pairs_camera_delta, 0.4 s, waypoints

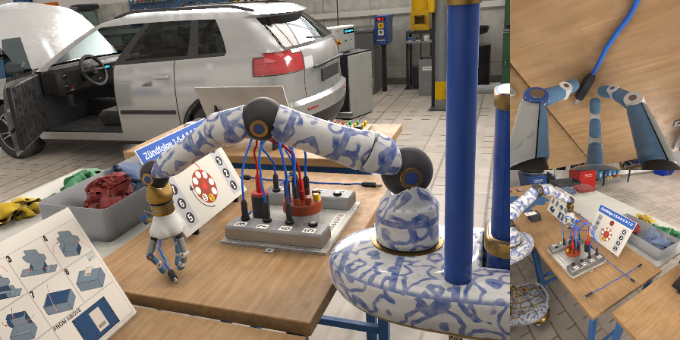R -207 245 1433, 16 93 32, 93 -26 28, 26, tips 0 -35 147, 12 7 146, -12 7 146. Base. Camera 1496, -9 -95 -30

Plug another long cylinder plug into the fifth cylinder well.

position x=+4 y=+22 z=+7 rotation rx=-0.1 ry=-0.2 rz=-0.2 thumb thumb_x=+0 thumb_y=+0 thumb_z=+0 index index_x=+0 index_y=+0 index_z=+0 middle middle_x=+0 middle_y=+0 middle_z=+0 | base forward=+0 left=+0 turn_left=+0.0
